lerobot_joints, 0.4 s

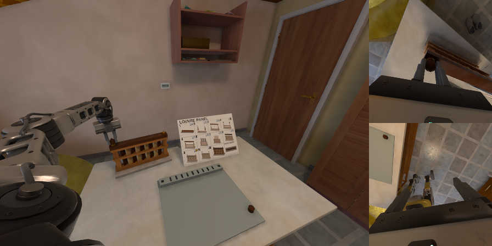R joints 122 58 -87 120 -59 107 -113, 320 -220 411, 0 0 -100, 0 -100 0, 110. L joints 56 86 -53 49 -93 91 40, 301 711 218, 0 0 -100, 98 -21 0, 24. Torso joints 479. Base. Head 39 25. Camera 111 58 586, 70 57 -42, 63 -78 0
{"right_j1.pos": 122.4, "right_j2.pos": 58.1, "right_j3.pos": -87.2, "right_j4.pos": 119.8, "right_j5.pos": -59.1, "right_j6.pos": 106.7, "right_j7.pos": -113.2, "right_grip.pos": 100, "left_j1.pos": 55.6, "left_j2.pos": 86.5, "left_j3.pos": -53.0, "left_j4.pos": 49.3, "left_j5.pos": -93.2, "left_j6.pos": 90.6, "left_j7.pos": 40.3, "left_grip.pos": 21, "t1.pos": 479.2, "forward.pos": 0.0, "left.pos": 0.0, "turn_left.pos": 0.0, "pan.pos": 39.0, "tilt.pos": 24.9}

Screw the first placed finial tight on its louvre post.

{"right_j1.pos": 122.4, "right_j2.pos": 58.0, "right_j3.pos": -87.2, "right_j4.pos": 119.7, "right_j5.pos": -59.1, "right_j6.pos": 106.7, "right_j7.pos": -113.2, "right_grip.pos": 100, "left_j1.pos": 54.9, "left_j2.pos": 86.1, "left_j3.pos": -51.9, "left_j4.pos": 49.0, "left_j5.pos": -93.8, "left_j6.pos": 91.0, "left_j7.pos": -12.3, "left_grip.pos": 14, "t1.pos": 479.1, "forward.pos": 0.0, "left.pos": 0.0, "turn_left.pos": 0.0, "pan.pos": 39.0, "tilt.pos": 24.9}
